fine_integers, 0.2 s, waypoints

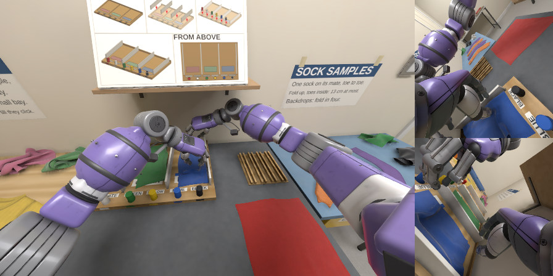R 661 -236 128, 48 14 -87, 24 93 28, 22, tips 15 28 125, 23 65 125, 6 66 125, -10 40 66. L 515 -170 122, 25 -10 -96, 38 92 0, 22, tips 15 -28 125, 23 -65 126, 6 -65 125, -10 -40 66. Base. Head -28 36. Camera 174 -41 497, 71 -38 -59, -47 -88 0
66133,-23636,12764,4219,26203,3007,2216,1485,2813,12454,2326,6494,12496,581,6564,12516,-987,4013,6620,51469,-16965,12244,5588,28134,-772,2163,1483,-2842,12460,2346,-6483,12563,646,-6527,12537,-981,-4045,6619,0,0,0,-4875,6297

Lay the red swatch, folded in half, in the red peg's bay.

66100,-23655,12781,4219,26199,3010,2228,1480,2811,12455,2324,6499,12495,579,6580,12523,-986,4013,6630,51430,-16991,12250,5588,28131,-767,2159,1475,-2854,12460,2343,-6476,12564,648,-6519,12540,-984,-4054,6658,-746,-749,1,-4868,6288
